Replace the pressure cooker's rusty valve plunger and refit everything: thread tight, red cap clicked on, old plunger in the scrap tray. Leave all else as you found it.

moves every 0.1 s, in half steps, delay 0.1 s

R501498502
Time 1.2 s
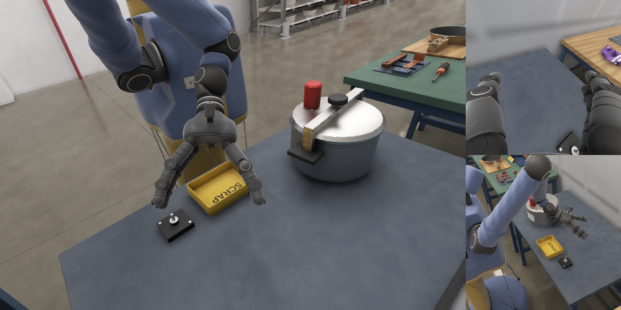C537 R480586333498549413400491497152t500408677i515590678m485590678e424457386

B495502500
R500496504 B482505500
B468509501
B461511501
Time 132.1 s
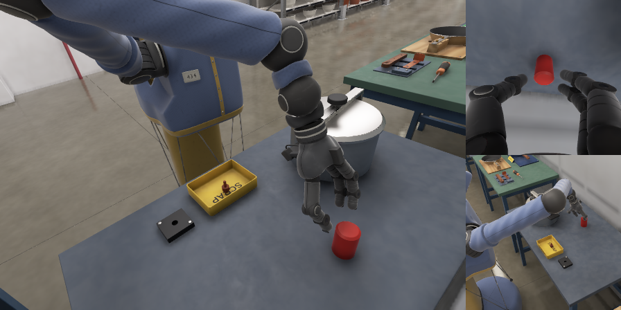C537 R544613342529591471572500570060t500458677i515540678m485541678e417496370

hold
hold
hold
R504504500t500498500i500502501m500501500
R509516495
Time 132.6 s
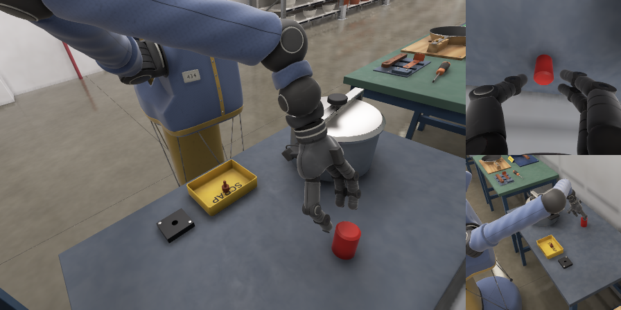C537 R544613342529591470572500569060t500458677i515540678m485541678e417496369

R514530489498500501500
R518538487
R516544488e523530488
R513540487e520526490
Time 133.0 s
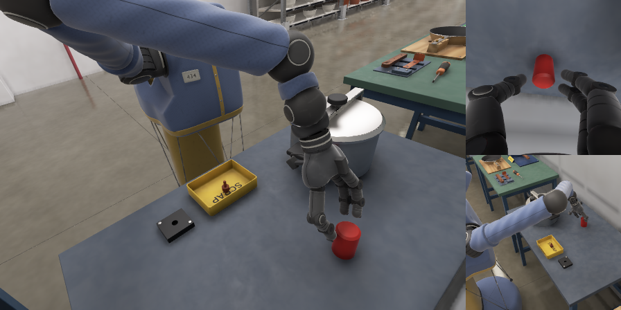C537 R547619340529591470572500569062t500456677i515542678m485541678e421500368

R509528492
R508518498
R504506500
hold
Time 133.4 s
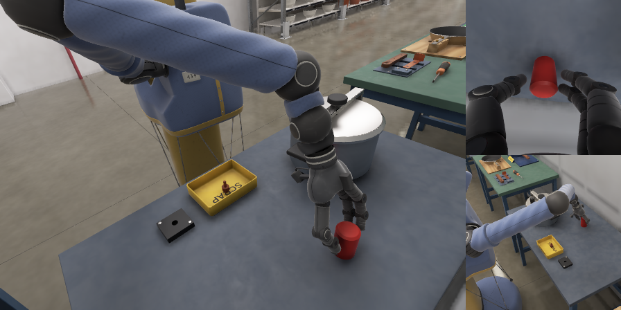C537 R549626337529591470572500569063t500456677i515542678m485541678e425504367

hold
hold
Rt500509500i500491500m500491500
Rt500512500i500488500m500488500
Rt500512500i500487500m500487500
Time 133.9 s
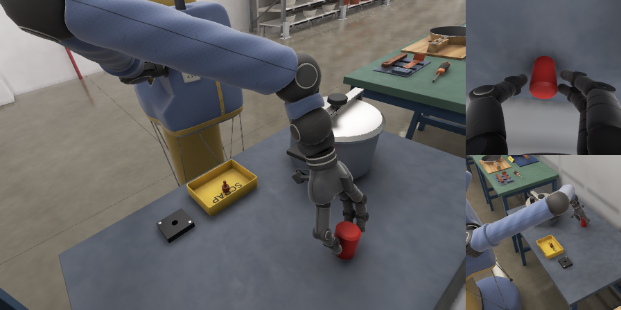C537 R549627337529591470572500569055t500460677i515538679m485538679e425504367

Rt500504499i500496499m500496499
Rt500517495i500489497m500487496
Rt500531487i500478492m500476491
Rt500538483i500472490m500470489
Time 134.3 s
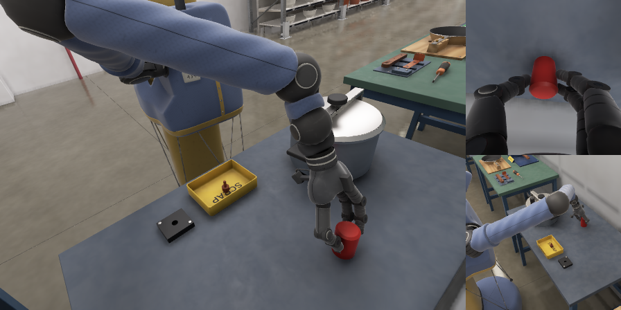C537 R549627337529591470572500569043t500466676i515532678m485532678e425504367

Rt500536484
R499492503t500537485i500471490m500468489
R499482503t500536485
R501466509
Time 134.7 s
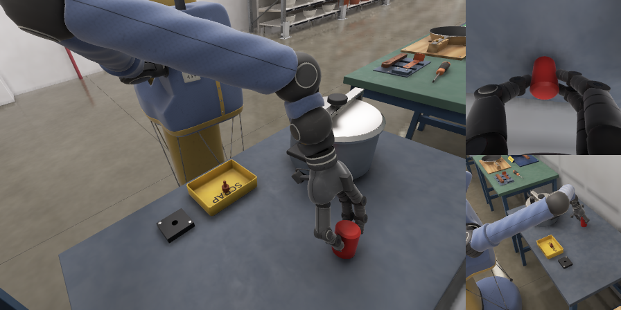C537 R549626337529591470572500569041t500468676i515531678m485532678e425504367

R503450520500498500500
R501432537501498497500e485468514
R500420554502498496500e478458518
R502410564502496496500e475456520
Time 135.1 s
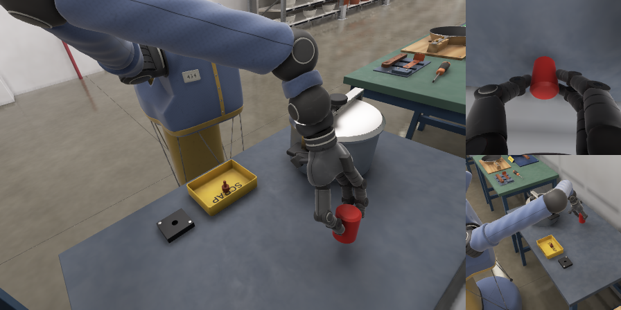C537 R549617341530591470571499570041t500468676i515531678m485532678e422499369

R502410572503496493500e472460520
R502416576503496493500e472462520
R502416579503496493500e476462522
R504418582502496496500e482460525
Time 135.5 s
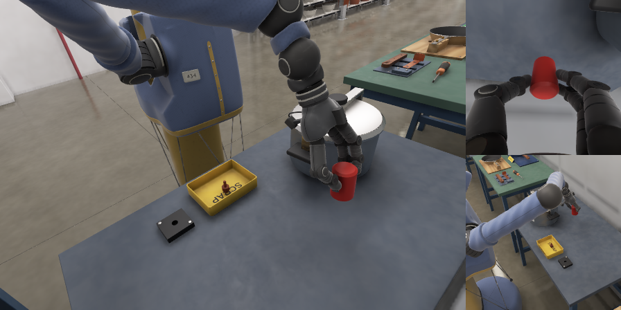C537 R549599355535590473569495572041t500468676i515531678m485532678e416489374

R503424585502496499500e491460527
R506426590500496500500e498458532
R506430593500496500500e503456536
R502434595e506456536
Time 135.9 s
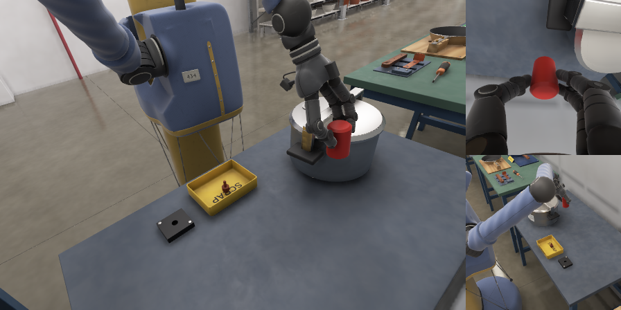C537 R550581376538589474567493574041t500468676i515531678m485532678e413479380

R503438597498496501500e510458539
R504444598498496504500e518458541
R504450601499498506500e523458545
R507454606500498504500e527458547
